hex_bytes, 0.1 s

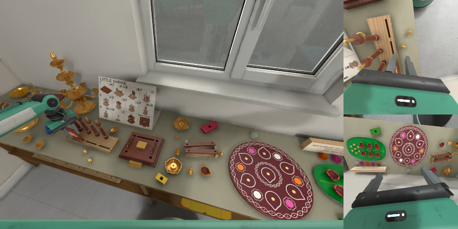R 587 255 259, 0 100 0, -100 0 0, 110. L -509 605 426, 11 99 -8, -61 0 -79, 25. Base. Head 0 47. Camera 773, 0 73 68, 100 0 0

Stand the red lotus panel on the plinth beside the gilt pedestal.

8008008008008008000006FB7E27BD80E7BF731C5A800800800800800
